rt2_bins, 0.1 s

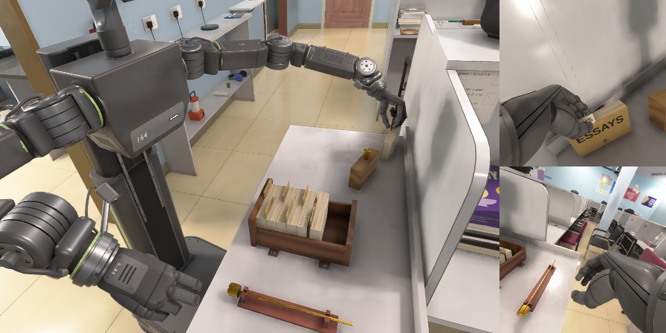R 501 -327 211, 10 41 -91, 99 0 11, 16, tips 13 25 104, 20 54 105, 5 54 105, -8 34 56, -18 33 50. L 639 478 90, 20 -38 -91, -97 3 -22, 8, tips 13 -29 104, 20 -48 106, 5 -50 105, -8 -34 56, -18 -33 50. Base. Camera 736 -470 598, -46 66 -59, 85 52 -8

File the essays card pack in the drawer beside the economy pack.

0 128 128 128 128 128 128 204 128 128 128 128 128 128 128 128 128 128 128 128 128 128 128 128 128 128 128 128 128 254 128 128 128 128 129 128 128 129 128 128 128 128 128 128 128 128 128 128
